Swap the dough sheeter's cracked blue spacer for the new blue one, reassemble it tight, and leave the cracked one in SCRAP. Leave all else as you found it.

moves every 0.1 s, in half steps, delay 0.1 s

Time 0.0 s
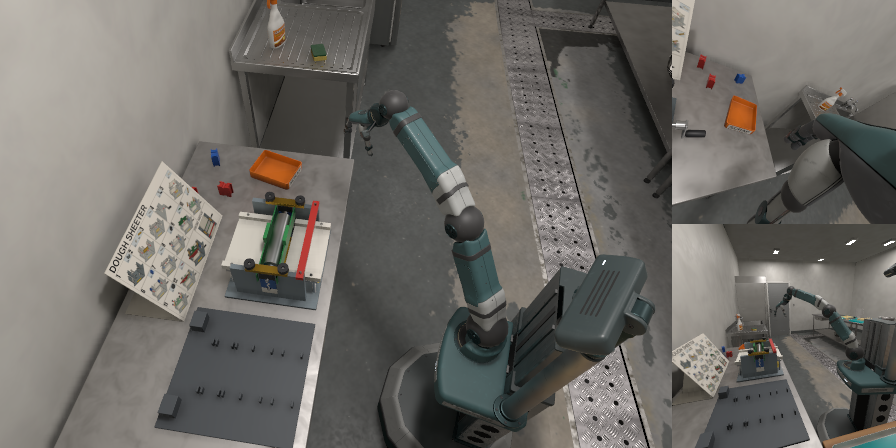C554 R522736505500600500442500582096t515488623i521606624m504606625e587725419

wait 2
Re502492496
Re505482493
R500502500e507474489
Re508470488
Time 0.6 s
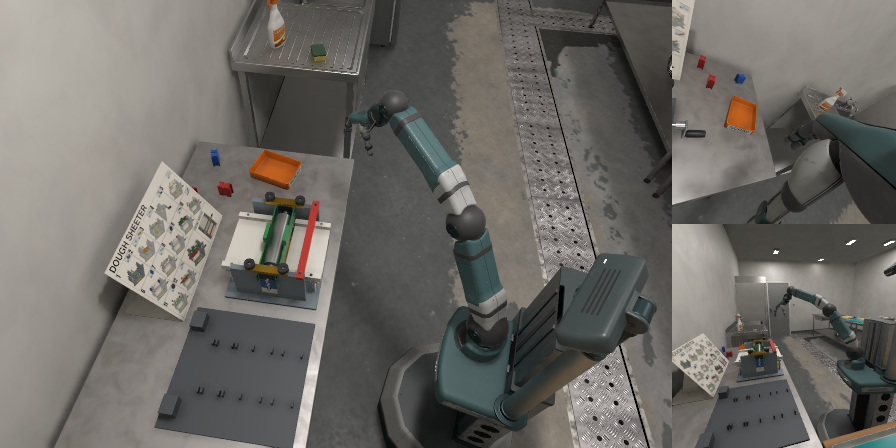C554 R522736505500600500442500582096t515488623i521606624m504606625e588723418

Re510464487
Re510460487
Re510456487
Re510452487
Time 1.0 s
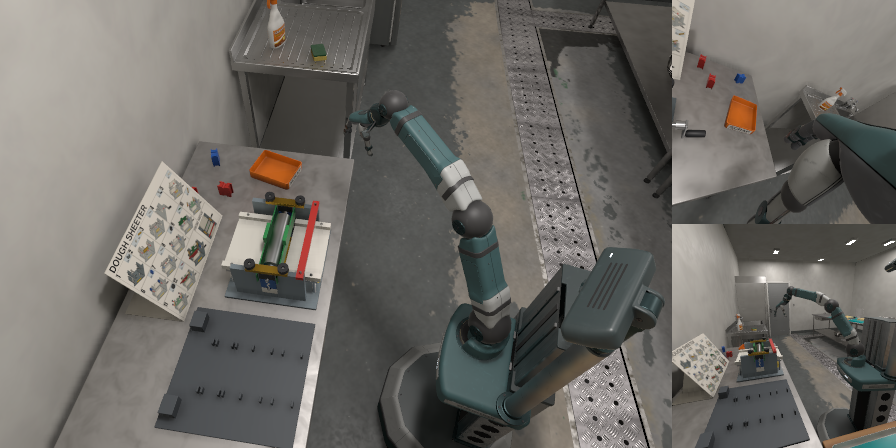C554 R522736505500600500442500582096t515488623i521606624m504606625e589716416

Re510450487
Re508450488
Re507450489
Re506450492
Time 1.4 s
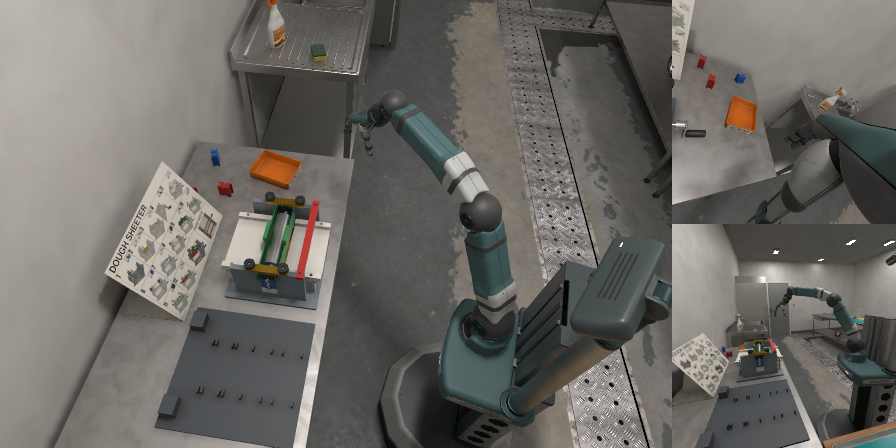C554 R522736505500600500442500582096t515488623i521606624m504606625e591706413

Re506452492
Re505454493
Re503456495
Re502456496
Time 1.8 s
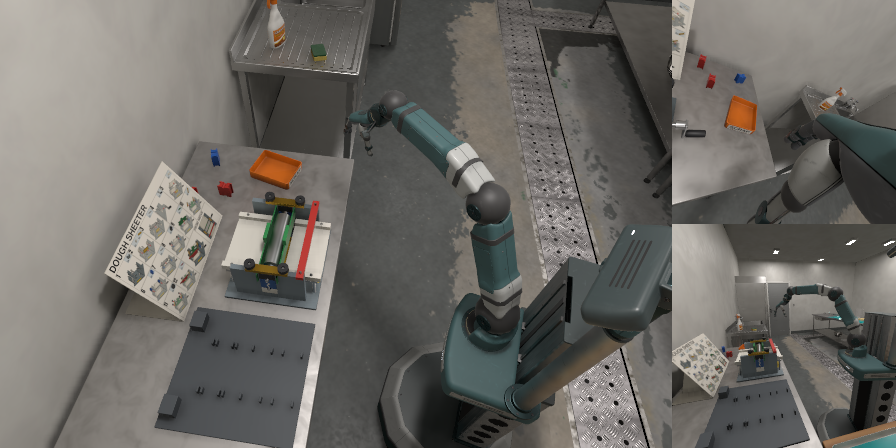C554 R522736505500600500442500582096t515488623i521606624m504606625e592696411

R500500500e503456497
Re502456499
Re502458499
Re500466500
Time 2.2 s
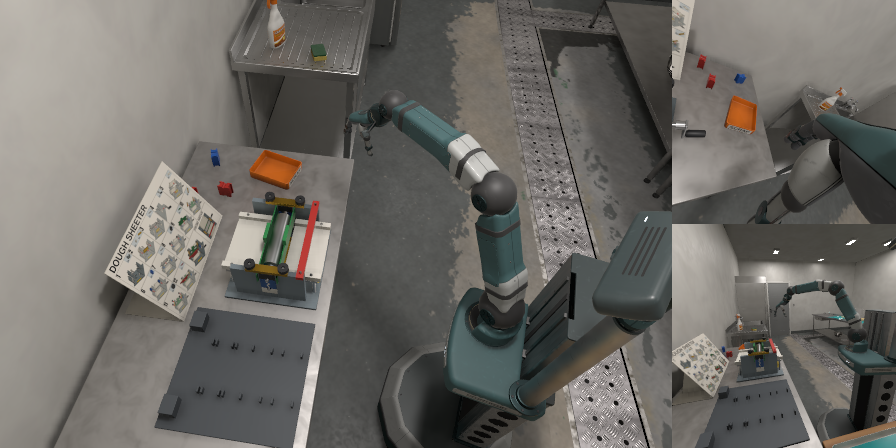C554 R522736505500600500442500582096t515488623i521606624m504606625e593687411

Re500472500
R500498500e500478500
Re500482500
hold
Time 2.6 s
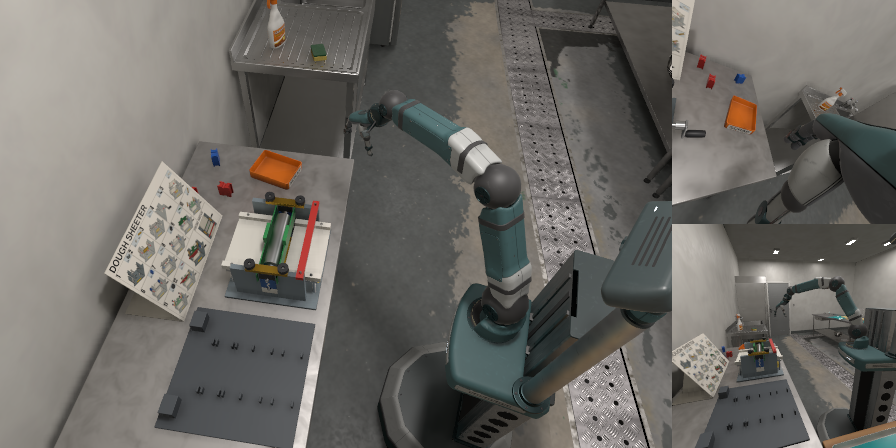C554 R522736505500600500442500582096t515488623i521606624m504606625e593680411

hold
hold
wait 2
Ri499500500m500495500
Ri497500500m500471496
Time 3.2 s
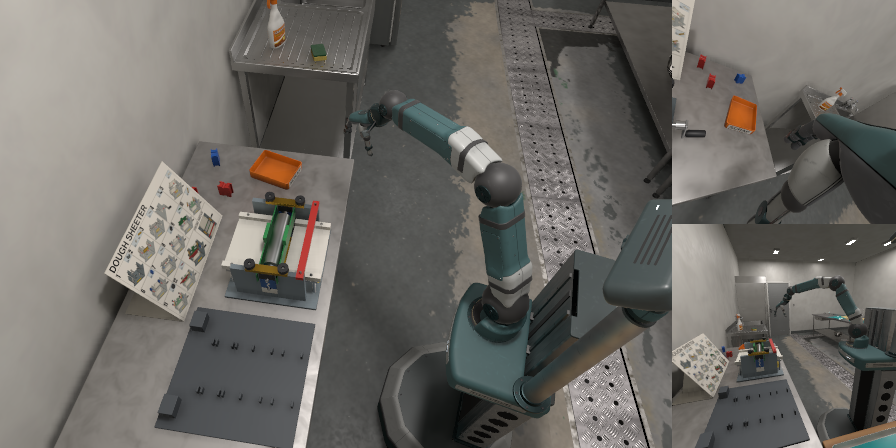C554 R522736505500600500442500582096t515488623i521606624m504606625e593679411

Ri495500500m501446477
Ri495500500m502446460
Rm502466454
Rm501488469
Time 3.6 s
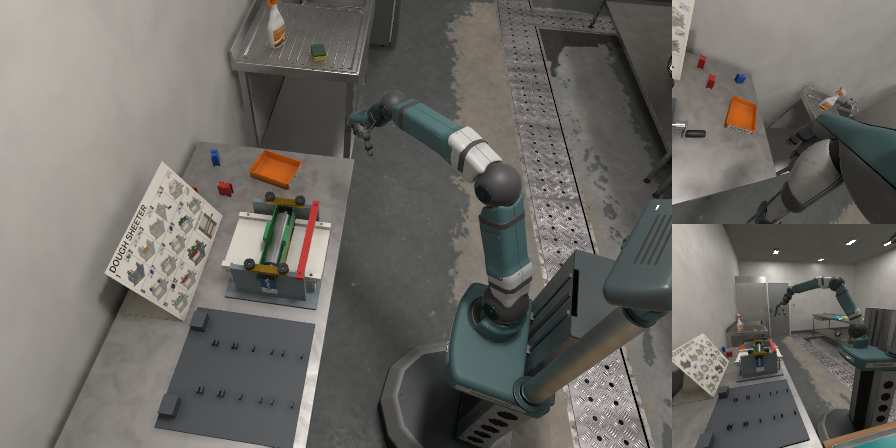C554 R522736505500600500442500582075t515488623i516605624m505550597e593679411

hold
hold
hold
R524494506502500499500t500502501i500496501
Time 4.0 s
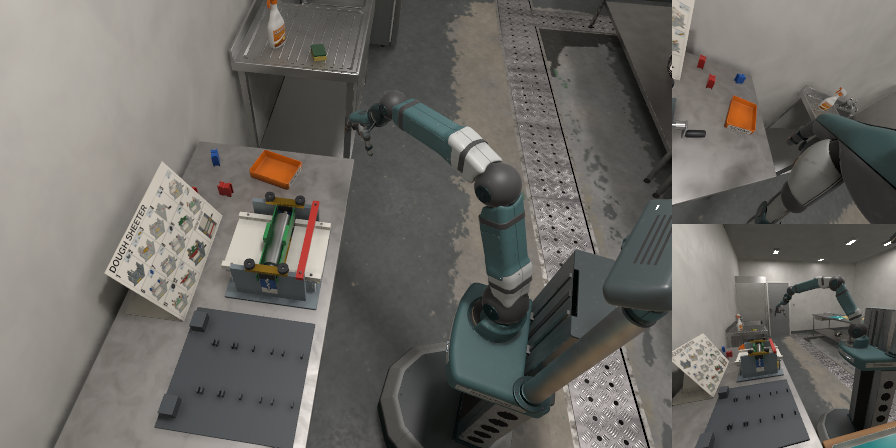C554 R522736505500600500442500582072t515488623i515605624m506544575e593679411

R551488515505502496500t500511502i500483502
R578480521505504493500t500511501
R594476526506504492500t500513501i500487501
R604474525505504491500i500490500
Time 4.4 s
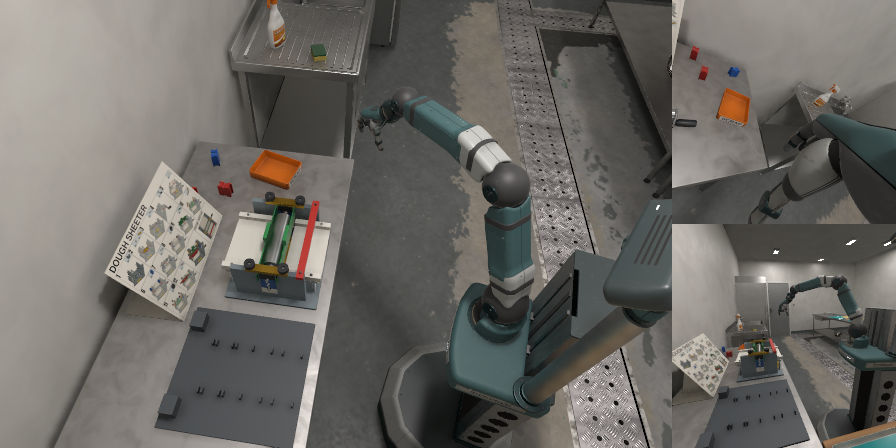C554 R534733508503600503443500582056t515496624i515590626m506544575e596678409

R609474521507504489500t500505499i500490500
R611474517507504489500t500503498i500491499
R611476512505504488500t500507499i500497499
R610476507504504489500t500510500i500497500
